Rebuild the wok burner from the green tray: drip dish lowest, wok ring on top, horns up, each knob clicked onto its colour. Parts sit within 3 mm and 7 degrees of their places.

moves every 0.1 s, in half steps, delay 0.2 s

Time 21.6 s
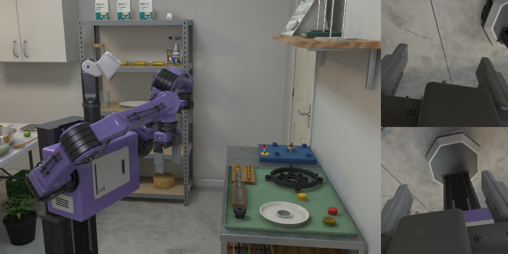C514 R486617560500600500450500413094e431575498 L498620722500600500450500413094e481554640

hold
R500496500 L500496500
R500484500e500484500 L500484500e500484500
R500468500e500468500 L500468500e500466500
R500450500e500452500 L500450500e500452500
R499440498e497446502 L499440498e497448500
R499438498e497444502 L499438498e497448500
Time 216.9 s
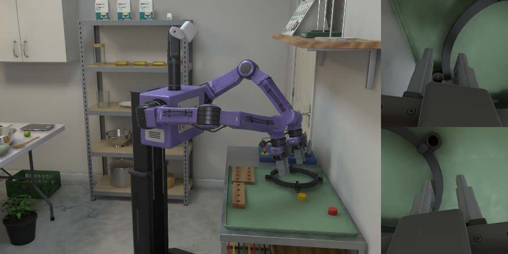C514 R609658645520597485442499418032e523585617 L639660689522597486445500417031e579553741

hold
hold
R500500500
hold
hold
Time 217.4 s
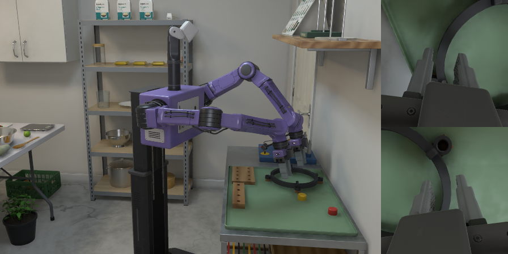C514 R611661646522597486444500417032e525588621 L640661687522596485444500417031e580555739

hold
R500520500 L500518503501502502500
R500538500 L501536504
R500546500 L501544504
R500540500 L501540502
R500534500 L498534501
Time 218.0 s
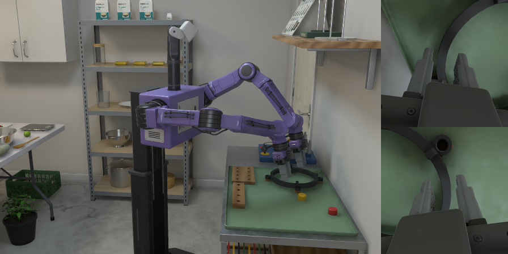C514 R611664646522597486444500417032e525590621 L640664687521597486444500417031e580557738

R497528500 L497528500
R497520500 L498518501
R500510500 L500510500
hold
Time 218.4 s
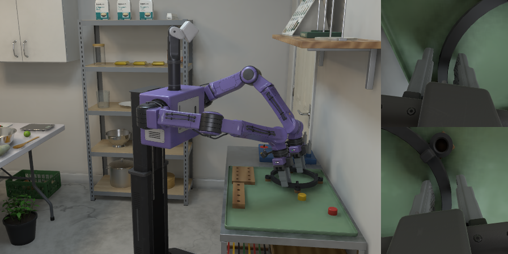C514 R611670646521597486444500417032e526594622 L640670687521597486444500417031e582560737

hold
hold
R500498500498500501468 L499500498498500501469
hold
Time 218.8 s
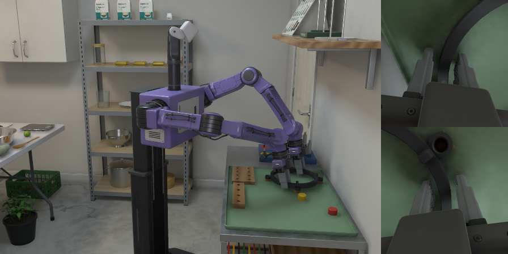C514 R612672646522597486444500417032e526594622 L640672687521597486444500417031e582561736

L500500500
R500500500 L500500500500500500500
R500496500 L500496500
R500490500 L500490500
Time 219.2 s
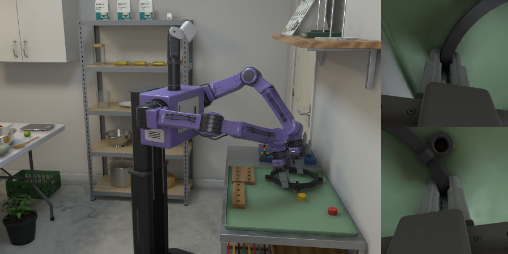C514 R611672646521597485443499418014e526594622 L640672687521597485443500418014e583561737

R500478500 L500478500
R498464501 L500464500
R494452495 L495452493
R486442483 L487442482
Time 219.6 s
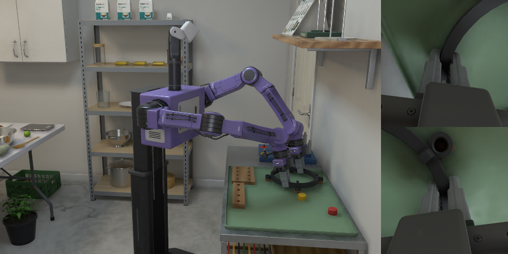C514 R612670646521597485443499417014e526594622 L640670687520597486443500417014e582561737

R479438463 L482438464e484474494
R475436447 L478434444499502498500
R470436436502500499500 L475434432
R468434430 L471434427499502498500
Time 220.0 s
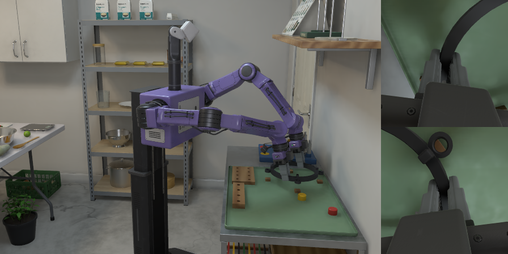C514 R610661642521597484443499418014e524588619 L638661683520597485443499418014e580556737

R465434429 L471434427499502498500
R465434432501502502500 L471434427
R467438435 L473436431498504497500
R470442440 L475442437
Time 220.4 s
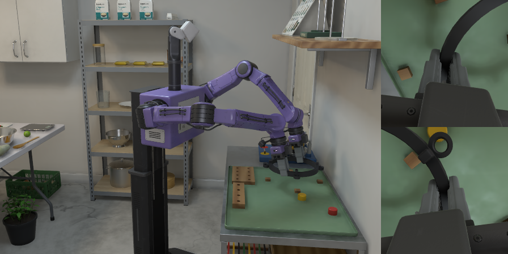C514 R605651629521596484443499418014e517581609 L633651670520597486443500418014e575553732

R473450448 L478450444
R477458457503500500500 L483456455
R484468470 L487466468
R487476482 L492476479
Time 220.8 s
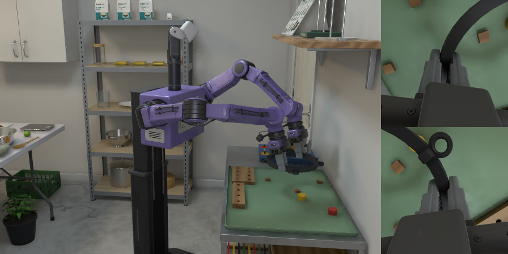C514 R600641618521596484442499419014e510576602 L629642659520597486442500419014e571551727

R491484491 L495484489
R493488497
hold
hold
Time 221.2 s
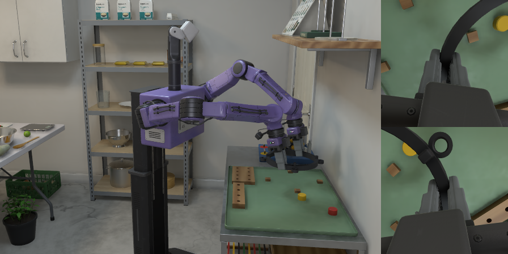C514 R598638614521596484442499419014e506574600 L627638655520597486441500419014e570551725

hold
B500500503
B500500510
B500500522
R497494507 B500500534
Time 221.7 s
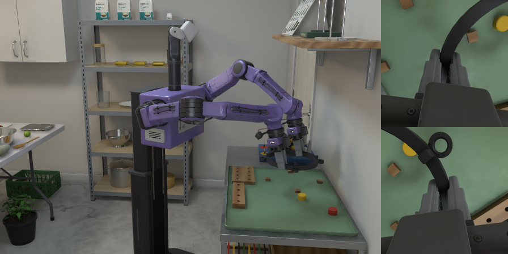C514 R599638615521596484442499419014e507574600 L628638656520597486442500419014e570551725

R499494508 L503494508 B500500545
B500500554
R497492507 B500500562
R496492505 B500500568
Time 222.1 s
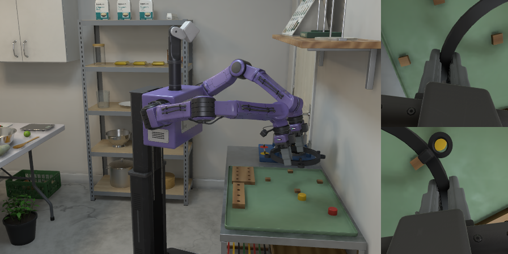C514 R607638626523596486449500414014e517574603 L632638669521597487449500414014e568551734

L498492504 B500500573
B500500576
R495494503 B500500578
B500500578
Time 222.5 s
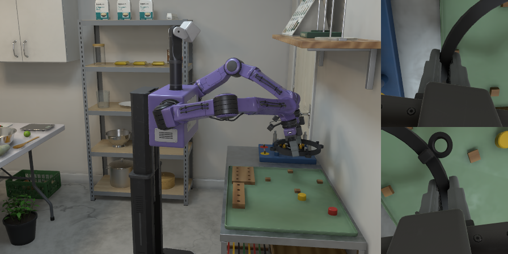C514 R624638659525596492471500404014e539574614 L639638707523597493470500404014e563551752

B500500577
B500500573
B500500568
B500500561
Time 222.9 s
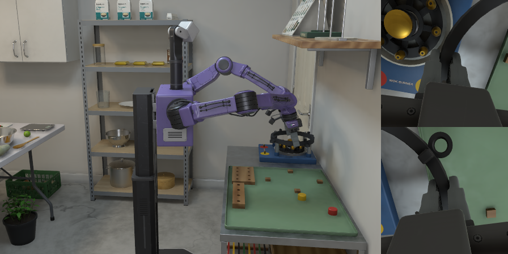C514 R633638696526596498494500400014e560574632 L636638746525597498494500400014e551551771

B500500553
R495492496 L498492497 B500500543
L499492496499500496500 B500500533
R495494493 B500500522
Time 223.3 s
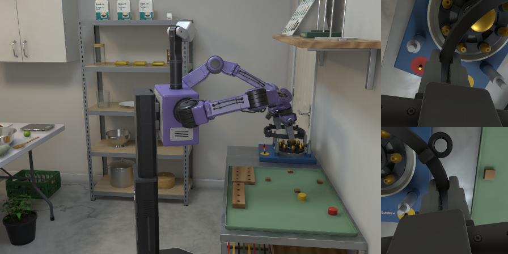C514 R634638724526596503511500401014e574574650 L628638774525597503511500401014e539551785

B500500511
R495494493 L499494496
hold
hold
